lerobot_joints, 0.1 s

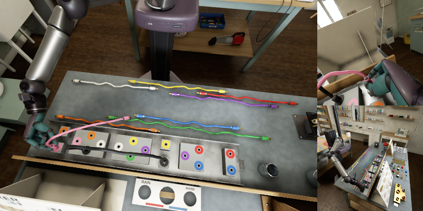R joints 64 98 63 42 4 35 -26, 705 -343 929, 45 71 -54, 84 -54 0, 2, tips 16 35 123, 17 59 125, 6 45 63, -10 43 55, -22 42 50. Torso joints 802. Base. Camera 747 74 1506, -41 -4 -91, -12 99 1
{"j1.pos": 63.5, "j2.pos": 97.8, "j3.pos": 63.3, "j4.pos": 42.1, "j5.pos": 3.7, "j6.pos": 34.9, "j7.pos": -26.2, "grip.pos": 2, "thumb_x.pos": 16.5, "thumb_y.pos": 34.7, "thumb_z.pos": 123.4, "index_x.pos": 16.5, "index_y.pos": 58.5, "index_z.pos": 125.0, "middle_x.pos": 6.4, "middle_y.pos": 45.4, "middle_z.pos": 62.5, "ring_x.pos": -9.8, "ring_y.pos": 43.2, "ring_z.pos": 55.1, "little_x.pos": -21.9, "little_y.pos": 42.3, "little_z.pos": 50.3, "t1.pos": 801.8, "forward.pos": 0.0, "left.pos": 0.0, "turn_left.pos": 0.0}

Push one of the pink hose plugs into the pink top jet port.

{"j1.pos": 64.2, "j2.pos": 96.1, "j3.pos": 62.8, "j4.pos": 43.8, "j5.pos": 3.7, "j6.pos": 34.5, "j7.pos": -24.9, "grip.pos": 0, "thumb_x.pos": 21.7, "thumb_y.pos": 68.7, "thumb_z.pos": 106.4, "index_x.pos": 22.4, "index_y.pos": 26.3, "index_z.pos": 107.1, "middle_x.pos": 6.4, "middle_y.pos": 45.4, "middle_z.pos": 62.7, "ring_x.pos": -9.9, "ring_y.pos": 43.3, "ring_z.pos": 55.0, "little_x.pos": -22.2, "little_y.pos": 42.6, "little_z.pos": 50.4, "t1.pos": 801.8, "forward.pos": 0.1, "left.pos": -0.1, "turn_left.pos": 0.0}
